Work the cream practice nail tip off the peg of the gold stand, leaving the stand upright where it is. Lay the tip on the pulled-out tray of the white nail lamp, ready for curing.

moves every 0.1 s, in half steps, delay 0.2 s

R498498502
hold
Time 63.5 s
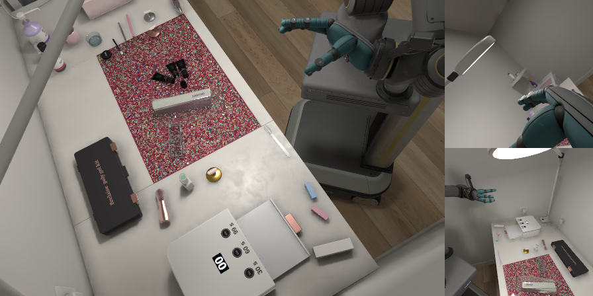C563 R518603345405489472472501596081t513490603i520589604m505590605e572591409

Ri501500500
R499500504m501500500
Ri502500500m502500500
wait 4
R496500503i500499500
R491508504507494503500t500506501i500491501m500494500
R482518503515486505500t500511501i500486501m500488500
R472528503526476507500t500512501i500486501m500488500
R466534502532472510500t500512500i500488500m500488500
R464540503536470509500t500511500i500489500m500488500
R464542503537468511500t500512500i500490500m500488500
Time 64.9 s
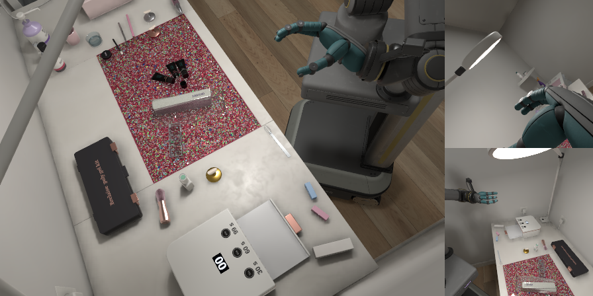C563 R515606345408489463464492593063t513501605i520574606m505578605e572591411

R464542503536468509500t500512500i500495500m500489500
R464542501537468511500t500504500i500495500m500495500
R464540501537468511500t500503500m500496500
R462540501537468511500
R462540501536468509500t501511498i500494499m500494499
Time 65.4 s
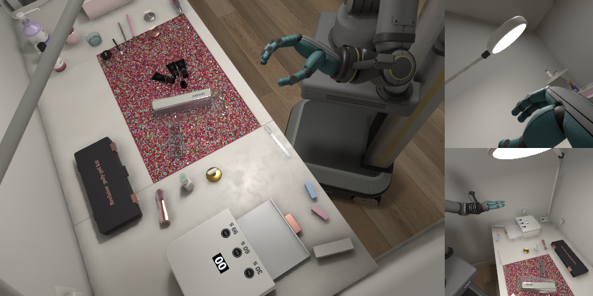C563 R508614344419494442447466577036t513514605i520563606m505564605e571589417

R462540501536468509500t500501500i500499500m500499500
R464542501537468511500t500501500i500501500
R464542501537468511500
R465542500537466511500t500499500
R464540501536468509500
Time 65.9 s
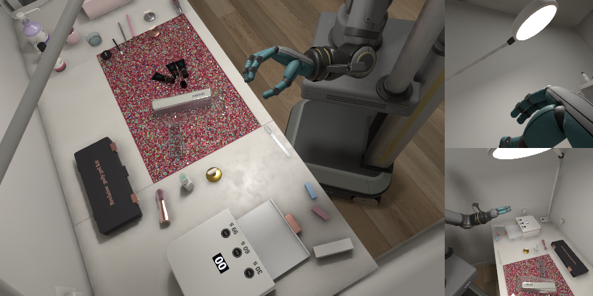C563 R501623343434506425436444552030t513518604i520560605m505561605e570588422

R465542500536468509500
R465542500537468511500
R465542500537468511500
R465540500537468511500
R465540499537468511500
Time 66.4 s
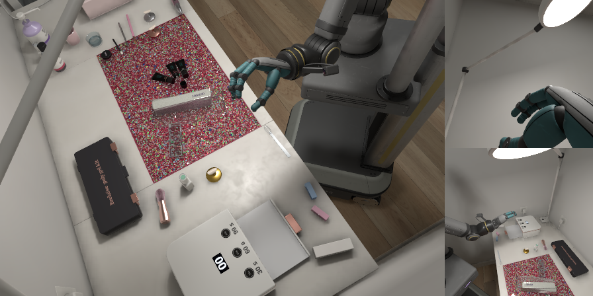C563 R495632342451523416432429520031t513517604i520561605m505561605e568588423

R467542498537468511500
R467542498537466511500
R467542498537466511500
R469544498537468511500
R469544498537468511500
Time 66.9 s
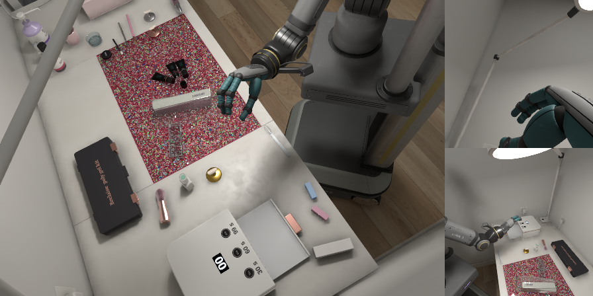C563 R489641341468542415438423486031t513517604i520561605m505561605e564589420

R471544495537468511500
R469544498537468511500
R471544497537468511500e468520461
R473544497537468511500
R473544495537468511500
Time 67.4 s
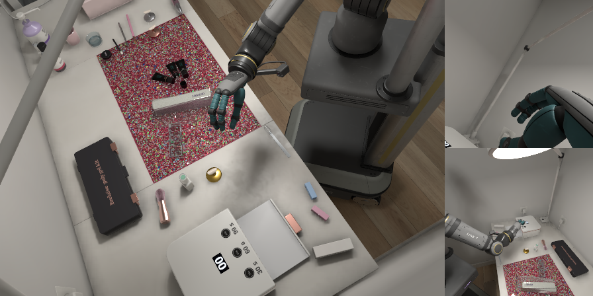C563 R483651340482561423451427454031t513517604i520561605m505561605e557592414

R475544495537468511500
R475546497537468511500
R477546496537468511500
R477548496537468511500
R479548496537468511500
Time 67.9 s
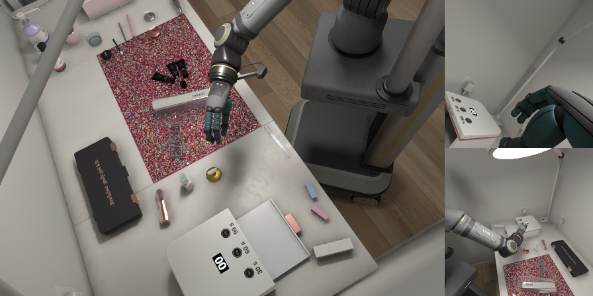C563 R478661339493578438470439427031t513517604i520561605m505561605e550597406

R481548496537468511500
R483548495537470511500
R483548495537470511500
R485550495537470511500
R487550494537468511500
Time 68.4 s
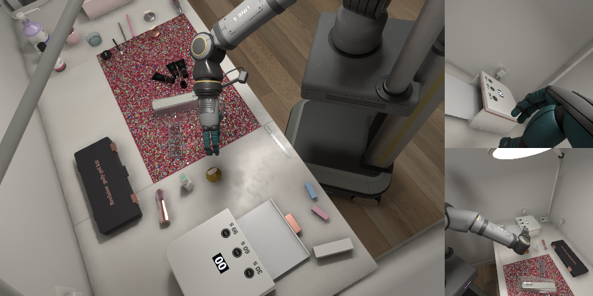C563 R474672339498591460492460409031t513517604i520561605m505561605e542604399

R489550496535468512500
R491548496535470512500
R495546497532472510500
R497540496528476509500
R500532498522480508500
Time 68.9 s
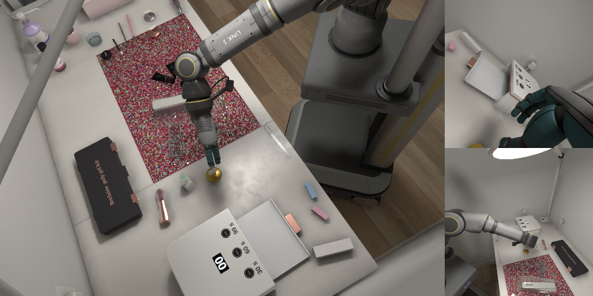C563 R471682338497599484516484402031t513517604i520561605m505561605e537613393

R500520500513488506500
hold
hold
hold
hold
